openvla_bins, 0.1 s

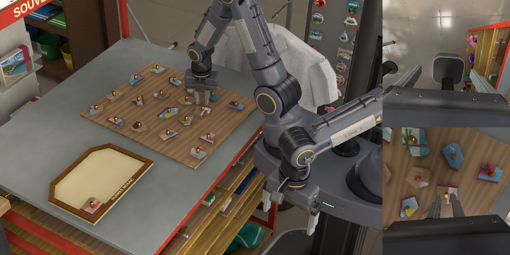R 39 -96 2043, 3 70 71, 98 10 -14, 23. L 231 214 1383, 2 77 63, -78 -38 49, 110. Base. Camera 1281, -1 -77 -63

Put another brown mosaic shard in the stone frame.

128 128 128 128 128 128 52 128 128 128 128 128 128 255 128 128 128
